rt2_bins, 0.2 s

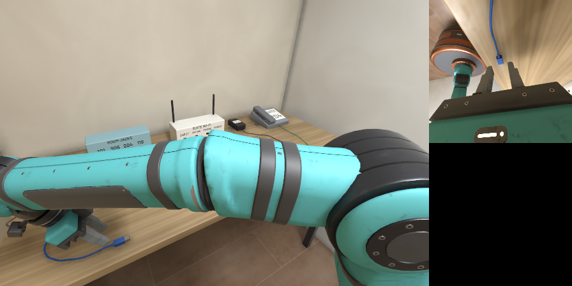R 675 287 59, -16 -43 -89, 94 -34 0, 32. Camera 280 341 498, 55 -66 -51, -76 -65 2

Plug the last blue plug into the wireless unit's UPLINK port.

0 124 121 116 128 128 119 181
